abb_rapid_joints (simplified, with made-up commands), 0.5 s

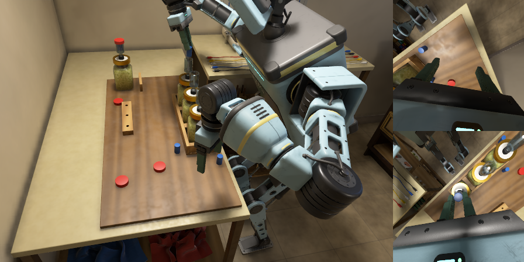R joints 146 44 -85 108 135 -100 103, 379 -161 300, -29 18 -94, 51 86 1, 20. L joints 121 65 -75 127 -81 103 -162, 403 293 161, 0 1 -100, 70 72 1, 86. Torso joints 358. Base. Camera 595 833 735, -20 -74 -64, -97 22 5
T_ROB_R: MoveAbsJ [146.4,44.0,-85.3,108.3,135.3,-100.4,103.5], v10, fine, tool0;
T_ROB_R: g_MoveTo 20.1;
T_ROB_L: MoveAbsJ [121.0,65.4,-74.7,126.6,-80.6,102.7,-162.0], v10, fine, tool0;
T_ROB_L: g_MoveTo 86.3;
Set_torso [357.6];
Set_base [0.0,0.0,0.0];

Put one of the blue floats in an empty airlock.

T_ROB_R: MoveAbsJ [143.7,45.2,-86.1,111.2,132.7,-97.9,103.3], v60, fine, tool0;
T_ROB_R: g_MoveTo 14.1;
Set_base [-0.1,0.1,0.0];
